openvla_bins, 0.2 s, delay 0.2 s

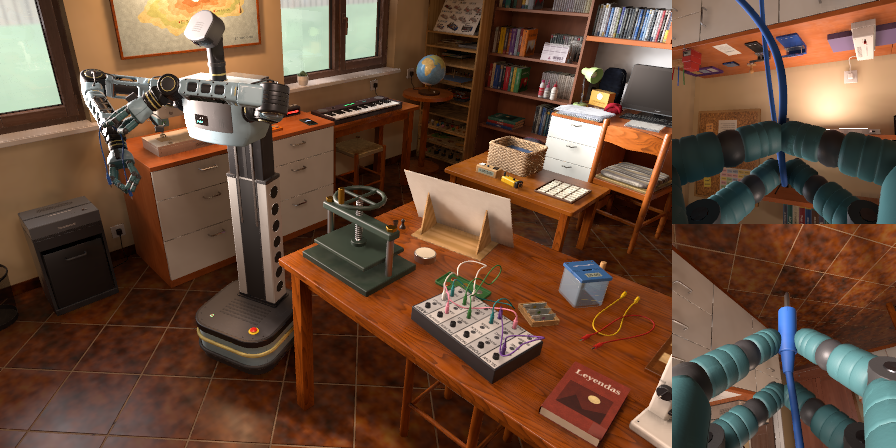R -709 -123 1661, 28 95 -15, 95 -24 22, 5, tips 19 -8 131, 19 13 131, -19 5 130, -19 -5 130. L -675 -286 1469, -83 56 0, 30 45 -84, 0, tips 19 4 109, 19 -7 109, -19 -6 129, -19 7 129. Base. Camera 1730, 0 -88 -47

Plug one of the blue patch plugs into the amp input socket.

128 128 128 128 128 128 0 128 128 128 128 128 128 128 128 128 128 128 128 128 128 128 128 128 128 0 128 128 128 128 128 128 128 128 128 128 128 128 131 127 130
